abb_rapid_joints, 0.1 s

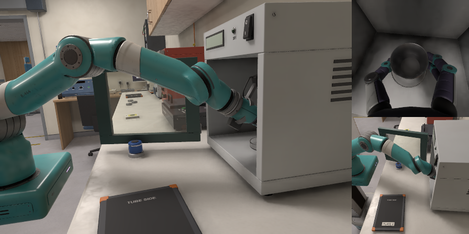R joints 20 55 58 54 33 5, 732 -145 90, 83 14 -54, 18 -98 0, 56, tips 0 -38 122, 10 34 123, -10 32 123. Torso joints 530. Camera 409 -660 251, 17 96 -21, 98 -18 -6
MoveAbsJ [20.2,55.1,57.7,53.7,32.9,4.7], vmax, fine, tool0;
g_MoveTo 56.2;
Set_thumb [0.0,-37.5,122.3];
Set_index [9.7,34.0,123.2];
Set_middle [-9.7,32.2,123.1];
Set_torso [529.7];

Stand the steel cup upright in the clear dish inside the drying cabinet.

MoveAbsJ [20.1,55.4,58.3,55.5,32.4,3.1], vmax, fine, tool0;
g_MoveTo 41.4;
Set_thumb [0.0,-19.5,119.7];
Set_index [9.7,17.3,121.1];
Set_middle [-9.7,18.8,120.9];
